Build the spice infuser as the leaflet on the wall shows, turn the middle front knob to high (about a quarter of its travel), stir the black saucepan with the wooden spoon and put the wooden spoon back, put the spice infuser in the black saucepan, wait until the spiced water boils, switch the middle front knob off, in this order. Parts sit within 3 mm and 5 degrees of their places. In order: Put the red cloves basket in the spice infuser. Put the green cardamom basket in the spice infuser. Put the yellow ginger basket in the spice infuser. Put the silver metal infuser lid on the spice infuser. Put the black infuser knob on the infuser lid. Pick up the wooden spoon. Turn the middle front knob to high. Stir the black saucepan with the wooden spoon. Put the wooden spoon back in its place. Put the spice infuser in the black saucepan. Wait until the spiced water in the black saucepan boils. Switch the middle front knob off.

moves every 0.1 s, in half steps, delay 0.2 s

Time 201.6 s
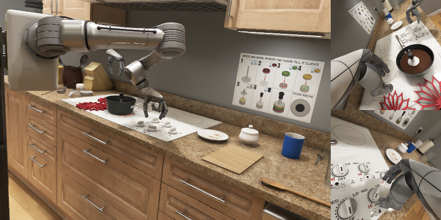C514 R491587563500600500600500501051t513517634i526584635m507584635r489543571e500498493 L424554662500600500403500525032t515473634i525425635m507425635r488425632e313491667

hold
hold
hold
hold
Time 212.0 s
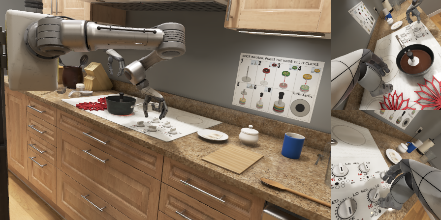C514 R491587563500600500600500501051t513517634i526584635m507584635r489543571e500498493 L424554662500600500403500525032t515473634i525425635m507425635r488425632e313491667

hold
hold
hold
hold
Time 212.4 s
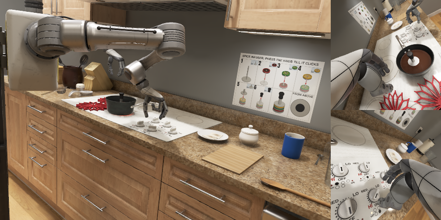C514 R491587563500600500600500501051t513517634i526584635m507584635r489543571e500498493 L424554662500600500403500525032t515473634i525425635m507425635r488425632e313491667

hold
hold
hold
hold
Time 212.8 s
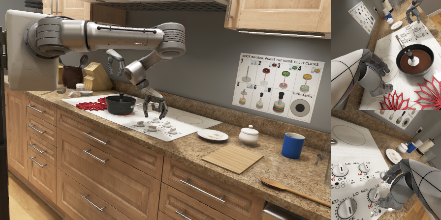C514 R491587563500600500600500501051t513517634i526584635m507584635r489543571e500498493 L424554662500600500403500525032t515473634i525425635m507425635r488425632e313491667

hold
hold
hold
hold
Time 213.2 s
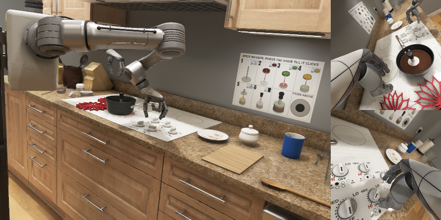C514 R491587563500600500600500501051t513517634i526584635m507584635r489543571e500498493 L424554662500600500403500525032t515473634i525425635m507425635r488425632e313491667

hold
hold
hold
hold
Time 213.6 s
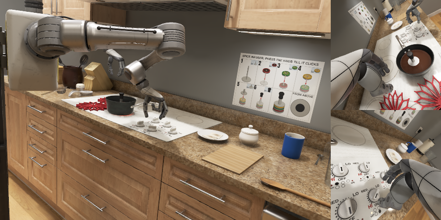C514 R491587563500600500600500501051t513517634i526584635m507584635r489543571e500498493 L424554662500600500403500525032t515473634i525425635m507425635r488425632e313491667

hold
hold
hold
hold
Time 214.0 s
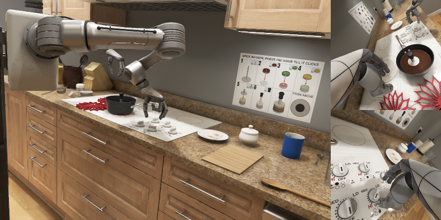C514 R491587563500600500600500501051t513517634i526584635m507584635r489543571e500498493 L424554662500600500403500525032t515473634i525425635m507425635r488425632e313491667

hold
hold
hold
hold
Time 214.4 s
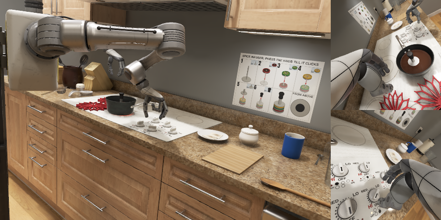C514 R491587563500600500600500501051t513517634i526584635m507584635r489543571e500498493 L424554662500600500403500525032t515473634i525425635m507425635r488425632e313491667

hold
hold
hold
hold
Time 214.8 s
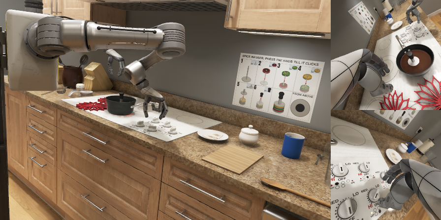C514 R491587563500600500600500501051t513517634i526584635m507584635r489543571e500498493 L424554662500600500403500525032t515473634i525425635m507425635r488425632e313491667

hold
hold
hold
hold
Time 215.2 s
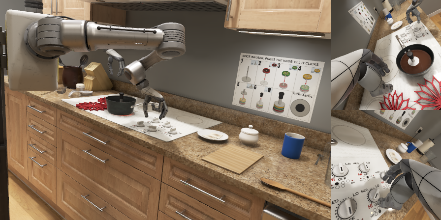C514 R491587563500600500600500501051t513517634i526584635m507584635r489543571e500498493 L424554662500600500403500525032t515473634i525425635m507425635r488425632e313491667

hold
hold
hold
hold
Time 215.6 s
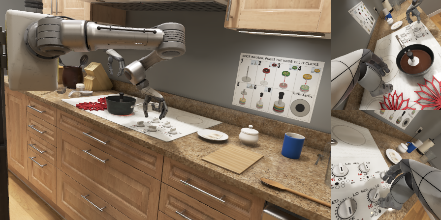C514 R491587563500600500600500501051t513517634i526584635m507584635r489543571e500498493 L424554662500600500403500525032t515473634i525425635m507425635r488425632e313491667

hold
hold
hold
hold
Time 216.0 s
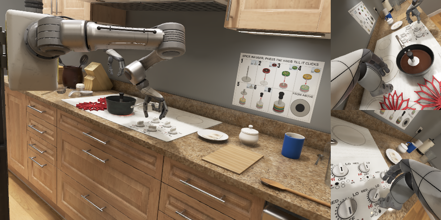C514 R491587563500600500600500501051t513517634i526584635m507584635r489543571e500498493 L424554662500600500403500525032t515473634i525425635m507425635r488425632e313491667

hold
hold
hold
hold
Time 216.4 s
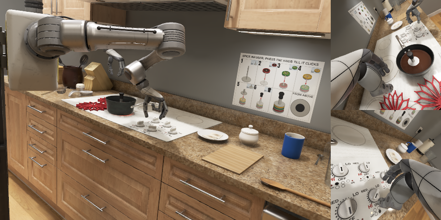C514 R491587563500600500600500501051t513517634i526584635m507584635r489543571e500498493 L424554662500600500403500525032t515473634i525425635m507425635r488425632e313491667

hold
hold
hold
hold
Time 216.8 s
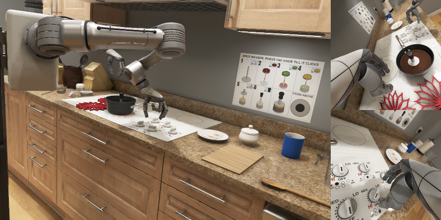C514 R491587563500600500600500501051t513517634i526584635m507584635r489543571e500498493 L424554662500600500403500525032t515473634i525425635m507425635r488425632e313491667

hold
hold
hold
hold
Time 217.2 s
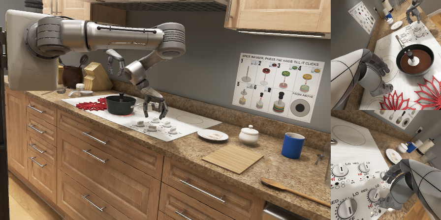C514 R491587563500600500600500501051t513517634i526584635m507584635r489543571e500498493 L424554662500600500403500525032t515473634i525425635m507425635r488425632e313491667

hold
hold
hold
hold
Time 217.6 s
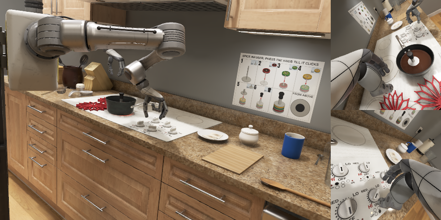C514 R491587563500600500600500501051t513517634i526584635m507584635r489543571e500498493 L424554662500600500403500525032t515473634i525425635m507425635r488425632e313491667

hold
hold
hold
hold
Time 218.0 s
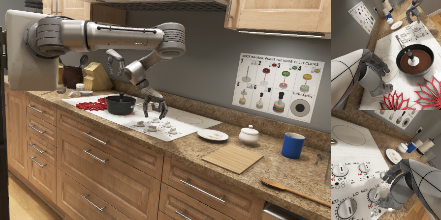C514 R491587563500600500600500501051t513517634i526584635m507584635r489543571e500498493 L424554662500600500403500525032t515473634i525425635m507425635r488425632e313491667

hold
hold
hold
hold
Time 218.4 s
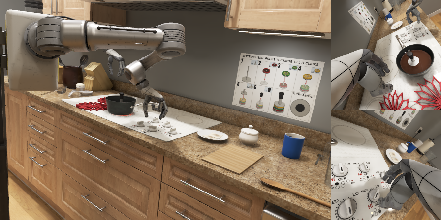C514 R491587563500600500600500501051t513517634i526584635m507584635r489543571e500498493 L424554662500600500403500525032t515473634i525425635m507425635r488425632e313491667

hold
hold
hold
hold
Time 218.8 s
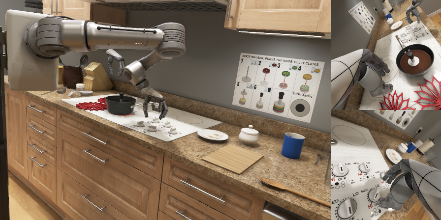C514 R491587563500600500600500501051t513517634i526584635m507584635r489543571e500498493 L424554662500600500403500525032t515473634i525425635m507425635r488425632e313491667

hold
hold
hold
hold
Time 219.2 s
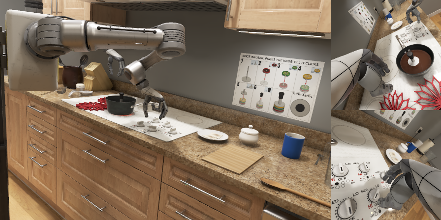C514 R491587563500600500600500501051t513517634i526584635m507584635r489543571e500498493 L424554662500600500403500525032t515473634i525425635m507425635r488425632e313491667

hold
hold
hold
hold
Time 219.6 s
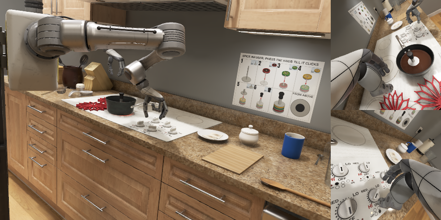C514 R491587563500600500600500501051t513517634i526584635m507584635r489543571e500498493 L424554662500600500403500525032t515473634i525425635m507425635r488425632e313491667

hold
hold
hold
hold
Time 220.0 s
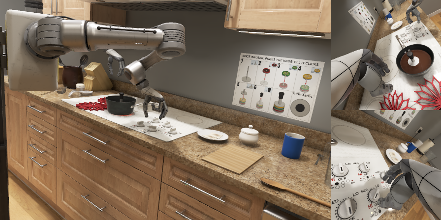C514 R491587563500600500600500501051t513517634i526584635m507584635r489543571e500498493 L424554662500600500403500525032t515473634i525425635m507425635r488425632e313491667

hold
hold
hold
hold
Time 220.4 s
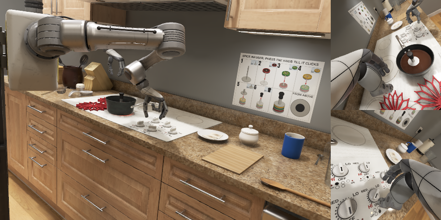C514 R491587563500600500600500501051t513517634i526584635m507584635r489543571e500498493 L424554662500600500403500525032t515473634i525425635m507425635r488425632e313491667

hold
hold
hold
hold
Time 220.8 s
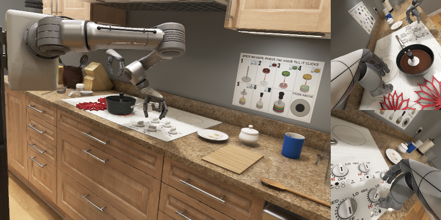C514 R491587563500600500600500501051t513517634i526584635m507584635r489543571e500498493 L424554662500600500403500525032t515473634i525425635m507425635r488425632e313491667

hold
hold
hold
hold
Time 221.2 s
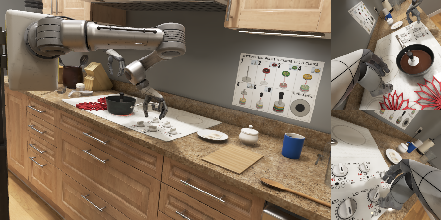C514 R491587563500600500600500501051t513517634i526584635m507584635r489543571e500498493 L424554662500600500403500525032t515473634i525425635m507425635r488425632e313491667

hold
hold
hold
hold
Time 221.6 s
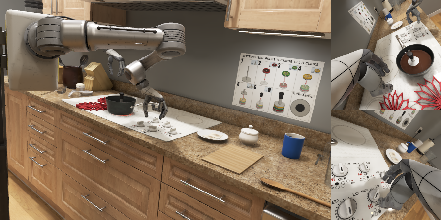C514 R491587563500600500600500501051t513517634i526584635m507584635r489543571e500498493 L424554662500600500403500525032t515473634i525425635m507425635r488425632e313491667

hold
hold
hold
hold
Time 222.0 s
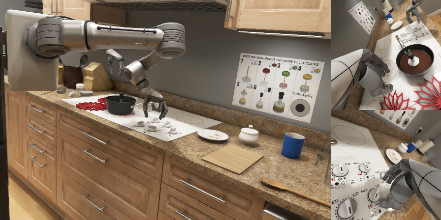C514 R491587563500600500600500501051t513517634i526584635m507584635r489543571e500498493 L424554662500600500403500525032t515473634i525425635m507425635r488425632e313491667

hold
hold
hold
hold
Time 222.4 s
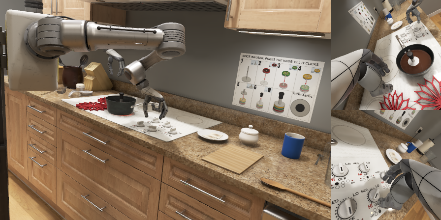C514 R491587563500600500600500501051t513517634i526584635m507584635r489543571e500498493 L424554662500600500403500525032t515473634i525425635m507425635r488425632e313491667

hold
hold
hold
hold
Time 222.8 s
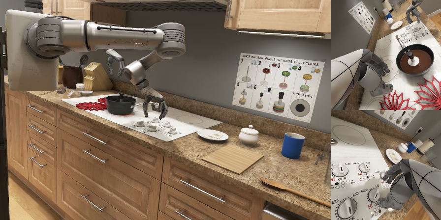C514 R491587563500600500600500501051t513517634i526584635m507584635r489543571e500498493 L424554662500600500403500525032t515473634i525425635m507425635r488425632e313491667

hold
hold
hold
hold
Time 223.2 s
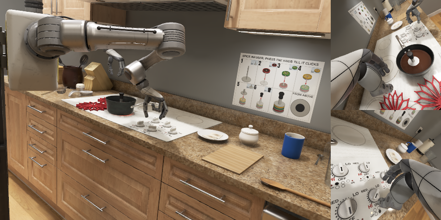C514 R491587563500600500600500501051t513517634i526584635m507584635r489543571e500498493 L424554662500600500403500525032t515473634i525425635m507425635r488425632e313491667

hold
hold
hold
hold
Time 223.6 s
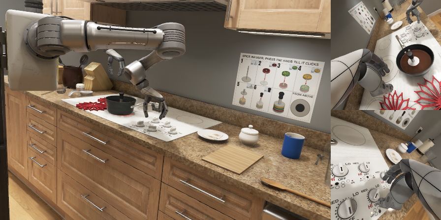C514 R491587563500600500600500501051t513517634i526584635m507584635r489543571e500498493 L424554662500600500403500525032t515473634i525425635m507425635r488425632e313491667

hold
hold
hold
hold
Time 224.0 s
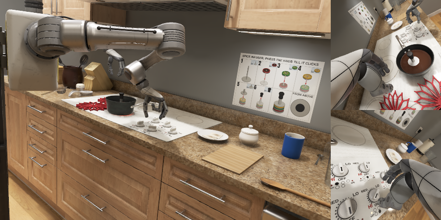C514 R491587563500600500600500501051t513517634i526584635m507584635r489543571e500498493 L424554662500600500403500525032t515473634i525425635m507425635r488425632e313491667

hold
hold
hold
hold
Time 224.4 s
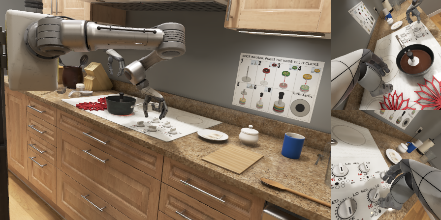C514 R491587563500600500600500501051t513517634i526584635m507584635r489543571e500498493 L424554662500600500403500525032t515473634i525425635m507425635r488425632e313491667

hold
hold
hold
hold
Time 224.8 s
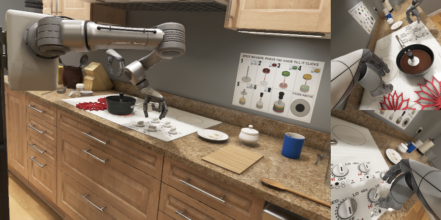C514 R491587563500600500600500501051t513517634i526584635m507584635r489543571e500498493 L424554662500600500403500525032t515473634i525425635m507425635r488425632e313491667

hold
hold
hold
hold
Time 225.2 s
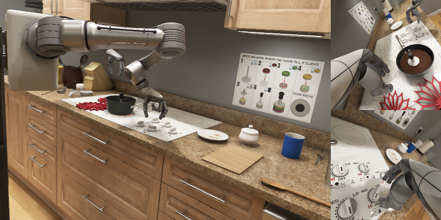C514 R491587563500600500600500501051t513517634i526584635m507584635r489543571e500498493 L424554662500600500403500525032t515473634i525425635m507425635r488425632e313491667

hold
hold
hold
hold
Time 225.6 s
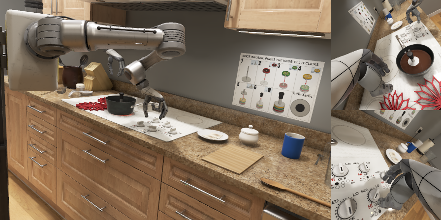C514 R491587563500600500600500501051t513517634i526584635m507584635r489543571e500498493 L424554662500600500403500525032t515473634i525425635m507425635r488425632e313491667

hold
hold
hold
hold
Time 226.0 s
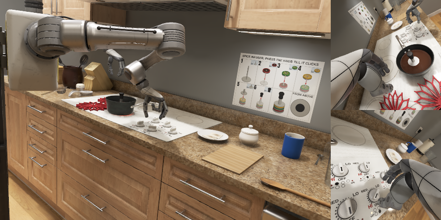C514 R491587563500600500600500501051t513517634i526584635m507584635r489543571e500498493 L424554662500600500403500525032t515473634i525425635m507425635r488425632e313491667

hold
hold
hold
hold
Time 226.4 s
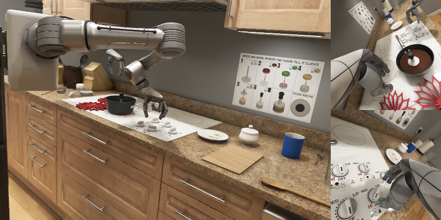C514 R491587563500600500600500501051t513517634i526584635m507584635r489543571e500498493 L424554662500600500403500525032t515473634i525425635m507425635r488425632e313491667

hold
hold
hold
hold
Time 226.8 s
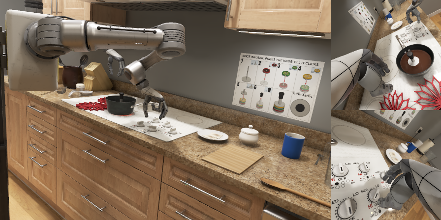C514 R491587563500600500600500501051t513517634i526584635m507584635r489543571e500498493 L424554662500600500403500525032t515473634i525425635m507425635r488425632e313491667

hold
hold
hold
hold
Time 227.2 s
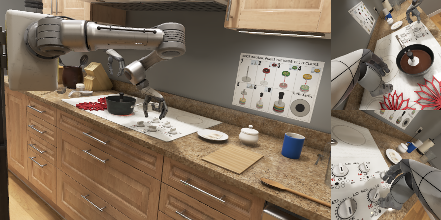C514 R491587563500600500600500501051t513517634i526584635m507584635r489543571e500498493 L424554662500600500403500525032t515473634i525425635m507425635r488425632e313491667

hold
hold
hold
hold
